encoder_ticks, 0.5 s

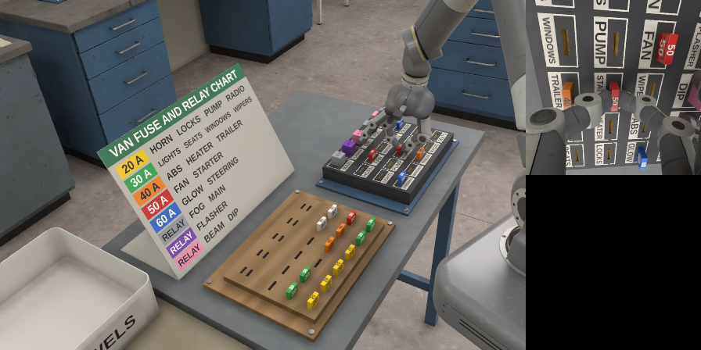R joints 22 29 -3 109 -2 45 -64, 555 -210 46, 10 4 -99, 94 33 11, 1, tips 0 -12 174, 30 95 177, 0 13 177, -30 95 176. Torso joints 725. Camera -207 689 799, 69 -43 -58, -58 -81 -9
2304,2377,2011,3283,2023,2560,1321,1,0,-12,174,30,95,177,0,13,177,-30,95,176,725

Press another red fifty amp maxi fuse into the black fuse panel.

2302,2377,2010,3282,2021,2562,1322,7,0,-16,174,30,94,177,0,16,178,-30,96,176,726
